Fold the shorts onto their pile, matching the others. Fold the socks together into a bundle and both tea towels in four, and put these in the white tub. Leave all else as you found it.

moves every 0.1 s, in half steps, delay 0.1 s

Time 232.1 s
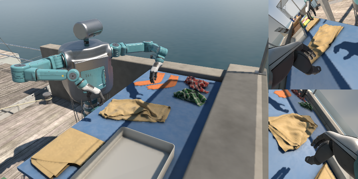C527 R432654513500600500599500488045t515517624i521577626m504577625e333597514 L533651583500600500553500585040t515481624i521426625m504426625e534610669

B474540437
B477534445
B481527456
B486520468
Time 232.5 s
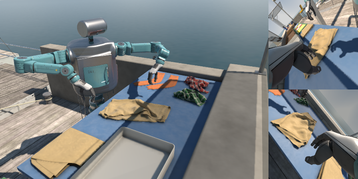C527 R418654527500600500595500470045t515517624i521577626m504577625e322597543 L531651577500600500568500574040t515481624i521426625m504426625e547610662

B492512480
hold
hold
hold
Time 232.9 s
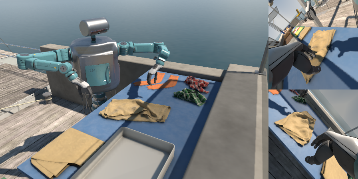C527 R415654531500600500594500465045t515517624i521577626m504577625e321597549 L530651575500600500571500570040t515481624i521426625m504426625e549610660

hold
hold
hold
R502500501m500499500 L501500498t500501500i500499500m500499500
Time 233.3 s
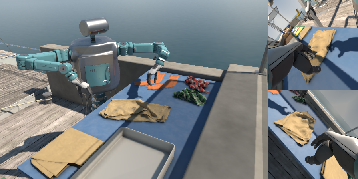C527 R415654531500600500594500465045t515517624i521577626m504577625e321597549 L530651575500600500571500570040t515481624i521426625m504426625e549610660

R508500509 L504500493t500502500i500498500m500498500
R518500518 L511500484500498500500
R527502527 L516502474500494500500i500499500
R538502534499500498500 L521502465498494501500
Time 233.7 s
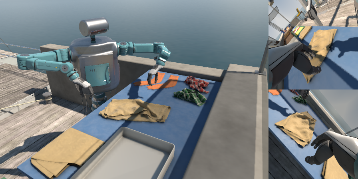C527 R418654533500600500594500465044t515517624i521577626m504576625e322597548 L531651573500600500570500571043t515482624i521424625m504424625e549610659

R547502545 L526504456498494501500
R553504552 L531506451498492501500
R560508558499502498500e566498474 L536510444498488501500
R565512563e571498473 L539512441498488501500
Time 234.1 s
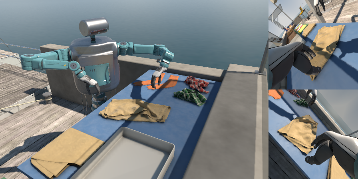C527 R430655545502600499594498465044t515517624i521577626m504576625e334596543 L538653561498600498565503576043t515482624i521424625m504424625e549613648

R563514563499500496500e578508477 L536516442498488499500
R560516558e575510481 L533520445498488499500
R553520552499502496500 L532524449498488501500
R551522547 L529524452496488501500
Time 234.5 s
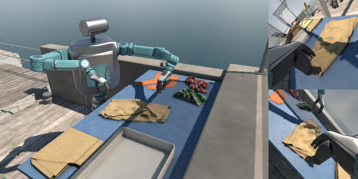C527 R441658556503600498593496464044t515517624i521577626m504576625e347597539 L545656551497600497559504580043t515482624i521424625m504424625e548615640

R543524544 L525528459496488501500
R539526539499500498500 L523530465498488501500
R533528531499500496500 L519532470498488499500
R526530525499502496500 L516532475496488499500
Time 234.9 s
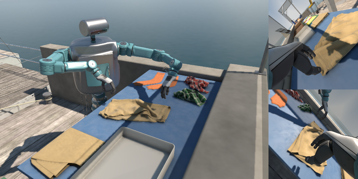C527 R450663565505600498593494464044t515517624i521577626m504576625e361602538 L550662542496600495552506585043t515482624i521424625m504424625e546618632

R519530520 L511534483496488501500
R514532515499500498500e521522500 L510536488498488501500
R508538509499500498500 L504540493498490501500
R503542503 L501542496498492501500
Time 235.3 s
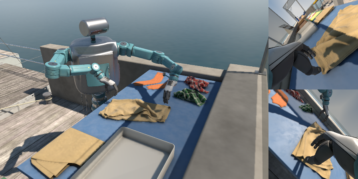C527 R454671569508600497592492463044t515517624i521577626m504576625e368610538 L553671539496600493544508589043t515482624i521424625m504424625e545622630

R499546502 L501546498e496512499
R500550500 L500550500
R500548500 L500546500
R498542499 L500540500
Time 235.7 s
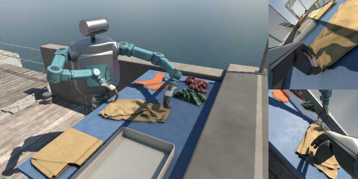C527 R454681569508600497592492463044t515517624i521577626m504576625e369618539 L553681539496600492542509590043t515482624i521424625m504424625e544626629

R499530498 L498530499
R500522500 L499522502
L500512500
R500508500
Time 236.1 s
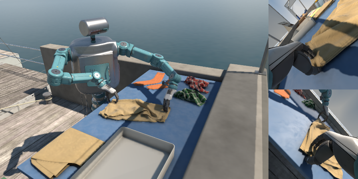C527 R454685569508600497592491463044t514517624i521577626m504576625e368621539 L552685538496600491542510590043t515482624i521424625m504424625e543628628

Rt501501500
Lt499500500
Rt501503500i500497500m500497500 Lt499498500i500503500m500502500
Rt501505500i500494500m500495500 Lt500495500i500505500m500504500
R503508497499500498500m500495500 L499506498m500504500
R505508497i500494500m500495500 L499506496498500501500i500505500m500504500
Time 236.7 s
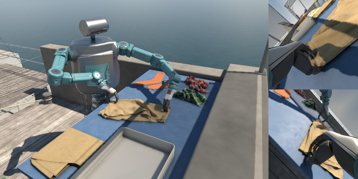C527 R454685569508600497592491463040t515517624i521572626m504572625e368621539 L552685538496600491542509590038t515480624i521427626m504427625e543628628

R505508497499500498500i500494500m500495500 L499506496t500496500i500505500m500504500
R505508497i500494500m500495500 L499506498i500505500m500504500
R506508495499500496500t500505500i500494500m500494500 L497508495498500501500t500496500i500506500m500504500
Ri500494500m500494500e500506500 Lt500496500i500506499m500504500
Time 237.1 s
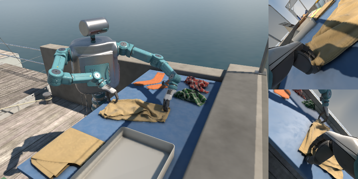C527 R455685569510599496592490463033t515518624i521566626m504567626e369622540 L552685537495599489542512590031t515477624i521431626m504432625e543628628

R503508497499502498500t500505500i500493500m500494500 L499508498t500496500i500506499m500504500
R506508495499502498500t500506500i500493499m500494499 L499508496498502501500t500495500i500506500m500504500
R506508495499500498500i500493499m500494499 L497508495t500495500m500504500
R505510497497500497500t501507500i500493500m500494500 L497508495498500501500t500495500i500505500m500504500
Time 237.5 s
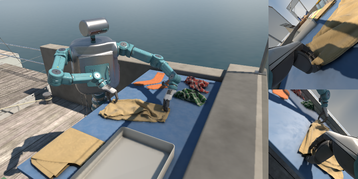C527 R456685568511599496592488463023t515521625i521558625m504560625e369622539 L552685537495599488542513590023t515474624i521437626m504437625e543629628

R506510495t501507500m500495500 L497508495t500495500i500507499m500504500
R506510495499500498500t501507500i500494500m500495500 L497508495498500501500t500495500i500506500m500504501
R506510495499500496500t500508500i500493499m500494500 L497508495t500494500i500506500m500505500
R506510495t500509500i500493499m500494500 L497508497499500502500t500494500i500506500m500505500
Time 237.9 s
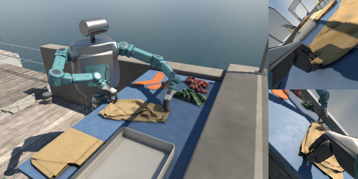C527 R457685568512599495592487463015t515523625i522553626m504555626e369622539 L551685536494599486542515590015t515471625i521441626m504441626e542629628

Rt500510499m500494499 L497508495498500501500t500493499i500508499m500506499
R506510495499500498500t500510499m500494499 Lt501492499i500508499m500505500
Rt500511499 L497510497499502502500t501497499i500503499m500505500
R505510497499500498500t501512497i499497499m501498499 L497510497499502502500i500502499m500505500
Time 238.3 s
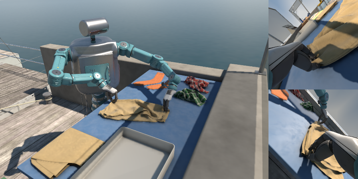C527 R458685568514599495592485463006t515527625i522548625m503549626e369623540 L551685535493599484541517589008t515469625i522446627m504446626e542630628

R503510497t503526492i498487495m501493496 Lm500507499
Rt505537484i496478489m502488493 Lt501488497i499508497m501503498
R501510498t505539482i495477488m501487493 Lt503474492i498516494m501506496
Ri494481489 Lt504462484i497523488m501509493
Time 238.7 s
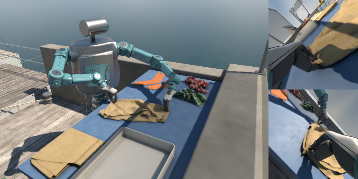C527 R458685568515599494592484463000t514531625i523546624m503547625e369623540 L551685534493598484542518589006t514472625i521450625m504450625e542630628

Ri495479488m502487493 Lt505458481i497524487m501511493
Rt506539482
Ri496477487
Li496526486
Rt506539482
hold
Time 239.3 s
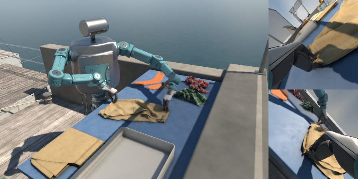C527 R458685568515599494592484463000t514532625i521547625m504547625e369623540 L551685535493598484542518589003t515469625i522450626m502451624e542630628

R499506498 L500506500
R499502496499500502500 L500502500
R500494492 L501494498500498500500
R499482489497500503500 L499482498
R498472487497498503500 L499472496500496500500
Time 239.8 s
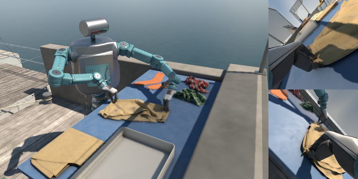C527 R458684567514599494592485463000t514533625i521547625m504548626e369623539 L551684534493598484541518589003t515468625i522449626m502451624e542630628

R498464487497498503500e500456494 L502464494498496499500
R497456482496496505500 L502456494498496499500
R498450479496496507500 L502450492498496499500e508474502
R499446475494496507500 L503446490498494501500e508470500
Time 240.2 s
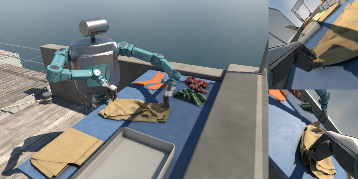C527 R457674563510599491593487466000t514533625i521547625m504548626e368611538 L551674533494598483538518590003t515468625i522449626m502451624e544625629

R499446475494496505500 L501446490498494501500e506474500
R497448474494496505500 L503448490498494501500
R498448472493496504500 L502448488496494501500m503511495
R499448468491496503500 L504448487493494502500
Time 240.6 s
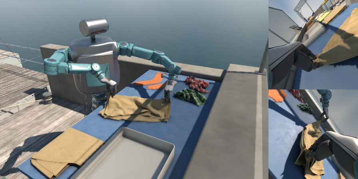C527 R457663557507599486595489470000t514533625i521547625m504548626e366600538 L551663531494598480534521592003t515468625i522449626m502451624e545620629

R499450468490496505500 L505448485491496502500t505460481
R500450466490494505500 L505450485491496502500m501512493
R500450465491494503500 L503450482491494502500
R500450465491496503500e487456509 L503452482491494502500
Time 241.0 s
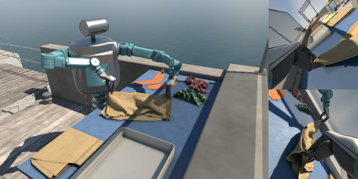C527 R457652549505598480596490474000t514533625i521547625m504548626e364592539 L552652527494596474530527591003t515468625i522449626m504450625e545618629

R500452465491496503500 L504452480491494502500
R502452465491496503500 L506452481491494502500
R503452463491494503500 L506454481491496502500
R503452463491494503500 L506450481491496503500
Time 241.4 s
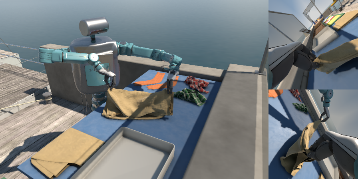C527 R457642541503596473597491478000t514533625i521547625m504548626e362584541 L553642523494594468526533591003t515468625i522449626m504450625e545615626

R503452463491496503500 L505450483491494502500
R504452466491496503500 L507452483491494502500
R504452466491496503500 L509452484491494502500
R506452466489494503500 L509452484489494501500
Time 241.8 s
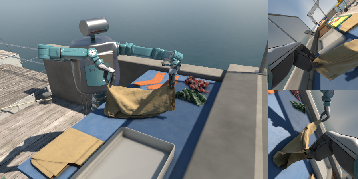C527 R458633534502595467598491482000t514533625i521547625m504548626e361581542 L554633519493592462523538590003t515468625i522449626m504450625e544613625

R506450466487494502500e503474511 L509452484489494501500
R508452467486496504500 L511452484489494501500e498484491
R508452467486496504500 L511452484487494500500e500480494
R510450467486496504500 L512450487487494500500e498484493
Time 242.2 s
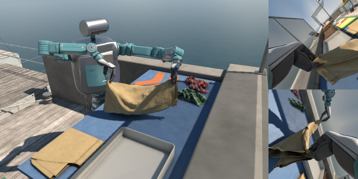C527 R460621526501591458599493487000t514533625i521547625m504548626e363575545 L557621515495589454518546587003t515468625i522449626m504450625e544609622

R510452467484496504500 L510452486487494500500
R510452466484496504500 L513452485487494500500
R510454466486496504500 L513452485487494500500
R512454468487496502500 L513452485489494501500
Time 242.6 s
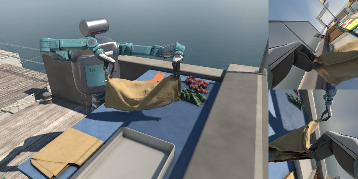C527 R462611518500586449599494491000t515533625i521547625m504548626e366572547 L560611511497584446515554583003t515468625i522449626m504450626e543607620

R514452469485496502500 L515452486489494501500
R514454469484496504500 L514454488487494500500
R513460470486496504500 L512460489489494501500
R512464474489498503500 L511464491489496501500
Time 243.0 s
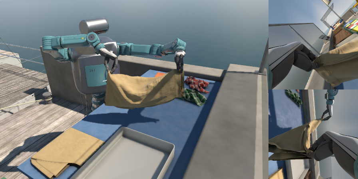C527 R465601511500580440600496494000t515533625i521547625m504548626e370570548 L563601509499580440511560579003t515467625i522449626m504450626e541604616

R508470479491498502500 L509470490492496500500
R507476483493498502500 L508478494494496500500
R505484489496498501500 L506482495496498501500
R504488493496500501500e502492507 L505488497
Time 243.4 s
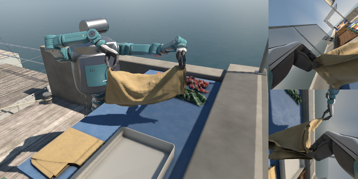C527 R467596507500577437600497496000t515533625i521547625m504548626e372570549 L564596507500577436509563577003t514467625i522449626m504449626e540602615

L502494499498500499500
L500498500
hold
hold
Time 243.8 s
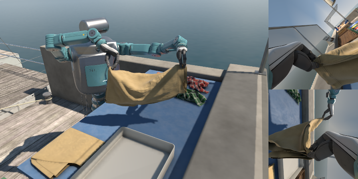C527 R467595507500576436600497496000t515533625i521547625m504548626e373569550 L564595506500576436509564576003t514467625i522449626m504449626e539602614

hold
hold
hold
hold
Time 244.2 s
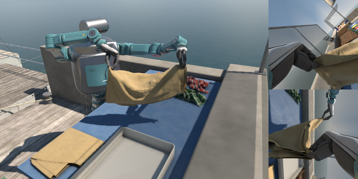C527 R467595507500576436600497496000t515533625i521547625m504548626e373569550 L564595506500577436509564576003t514467625i522449626m504449626e539602614

hold
hold
hold
hold
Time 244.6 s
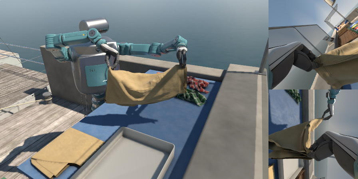C527 R467595507500576436600497496000t515533625i521547625m504548626e373569550 L565595506500577436509564576003t514467625i522449626m504449626e539602614

hold
hold
hold
hold
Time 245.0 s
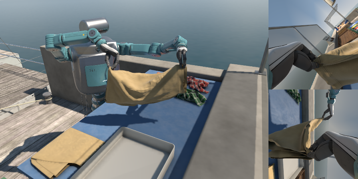C527 R467595507500576436600497496000t515533625i521547625m504548626e373569550 L565595506500577436509564576003t514467625i522449626m504449626e539602614

hold
hold
hold
hold
hold
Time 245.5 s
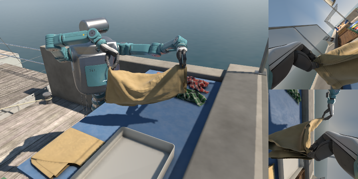C527 R467595507500576436600497496000t515533625i521547625m504548626e373569550 L565595506500577436509564576003t514467625i522449626m504449626e539602614

hold
R499504496502498501500 L500504500
R498510491 L500510500502498501500
R496518484502498499500 L499518498504498501500
R497522482504498499500 L499522498504498501500
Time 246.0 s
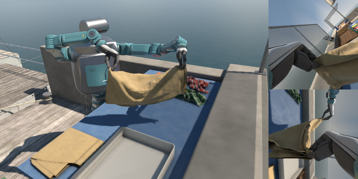C527 R467597505500577437600497497000t515533625i521547625m504548626e373570548 L564598506500578437508563577003t514467625i522449626m504449626e540602614

R496528478506496500500 L497528497504496499500
R496534478506496500500 L498534499506494500500
R494542477506496500500 L496542499508494500500e507506511
R496546480508494500500 L496546499508496500500
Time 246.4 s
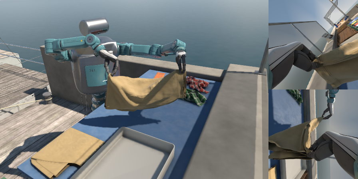C527 R466604501502580440600497499000t515533625i521547625m504548626e373574546 L564604506502580440506560580003t514467625i522449626m504449626e540604615

R495548482508494500500 L496546499508496500500
R496548486508494500500 L498550501508494500500
R496550493508496500500e495524488 L496550501508494500500
R499550498510496501500e498520493 L494550505508496500500
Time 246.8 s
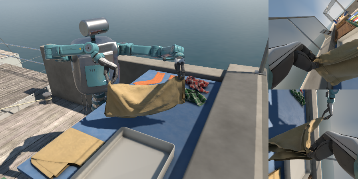C527 R465616498505584446600497503000t515533625i521547625m504548626e372582543 L563616506504584446502554584003t514468625i522449626m504449626e542607617

R498552506508496500500 L497552510508498500500
R498554512508498500500 L500554515508498500500
R497548518508500500500 L496548520508498500500
R496542522508500500500 L496540526510498501500
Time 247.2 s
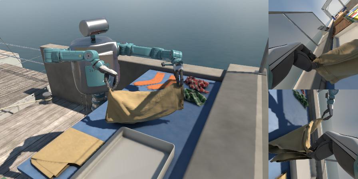C527 R465627500505587452600497505000t515533625i521547625m504548626e370587541 L563627509505587451500549587003t514468625i522449626m504450626e543611621

R496532526508498500500 L497530532510500503500
R497524530510498503500 L499524537508500502500
R499516539510498503500 L499518544508498500500
R499514546508498500500 L497516551510498501500
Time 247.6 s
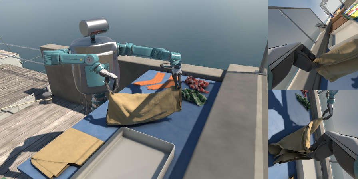C527 R465633507505590458600498506000t515533625i521547625m504548626e369589540 L562633517505590457499543590003t514468625i522450626m504450625e546612628

R498512549508498500500 L496512555510498501500i495527486
R497512551510498501500e491490502 L497512558510498501500e514490552
R500514550510498501500 L500514556510498501500m501513493e511486553
R498516549510498501500 L498514554508500502500t506459481e508492548
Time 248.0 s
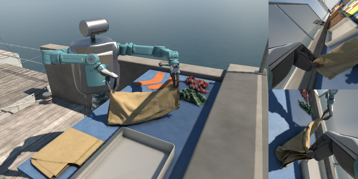C527 R464636518505593464600497507000t515533625i521547625m504548626e367588540 L561636529505593464497537593003t514469625i522451625m504450625e549610639

R497520545508498500500 L498518549508500502500e506500543
R498522541508498500500 L498522548508500502500m501513493
R499526539508498500500 L499526546506498502500
R499528539509498498500 L499528544506498502500
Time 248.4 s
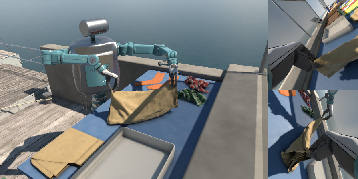C527 R464640526505595469600497508000t515533625i521547625m504548626e366588540 L561640538504595468497533594003t514469625i522451625m504450625e549610646

R499530539509498498500 L499530544506500500500
R499532537509498498500 L498532543506500500500
R499534537508498500500 L498534541506500502500
R499536537508498500500 L500536542506498502500
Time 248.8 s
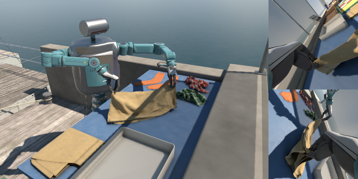C527 R463648535506597475599496509000t515533625i521547625m504548626e365592539 L561648549504596472496528596003t513469625i522451625m504451625e549610657

R499536537509498498500 L500536542506498502500
R499536537509498498500 L498534541506500502500
R497536537507498498500e502514499 L499536539506500502500
R499536537507498498500 L499536539506498502500
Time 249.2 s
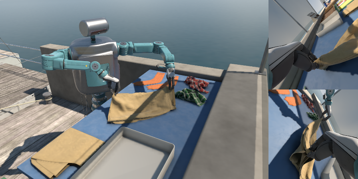C527 R463655542507598481599495510000t515533625i521547625m504548626e365596539 L560655557503597475495525597003t513469625i522451625m504451625e549610662

R499534537507498498500 L498536541506498502500
R499536537507498498500 L498534541
R497536537507498498500 L498534541502500501500
R498534535507498498500 L498534541502500501500
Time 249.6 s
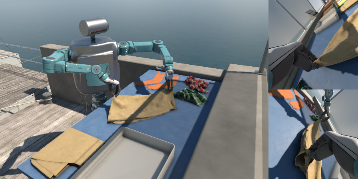C527 R463662550509599486599492511000t515533625i521547625m504548626e366600538 L560662565503598478493522597003t513469625i522452625m504451625e548609668

R498534535507498498500 L498534541504500501500
R500536535507498498500 L498536541504498501500
R499536537507498498500 L499536539
R499536537506498495500 L499536539502500501500
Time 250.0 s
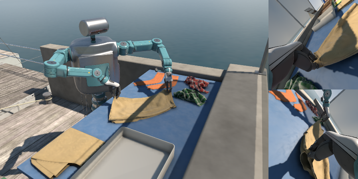C527 R463671559511599491599490512000t515533625i521547625m504548626e367608538 L559671575503598480492520598003t513469625i522452625m504451625e546606675

R498536535506500495500 L499536539504500501500
R498536533507500498500 L499536539
R499532531507498498500e505530504 L498532535502498501500
R500528529e505524504 L497530532
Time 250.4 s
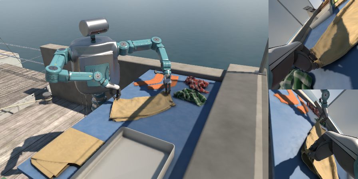C527 R463678567513599496598487512000t515533625i521547625m504548626e367616538 L559678583502598482492519598003t513469625i522452625m504451625e545605679

R499524525502498499500 L498524527502500501500
R499520518504500499500 L498520520504500501500
R500516515 L500516515
R501512511502500499500 L498512512
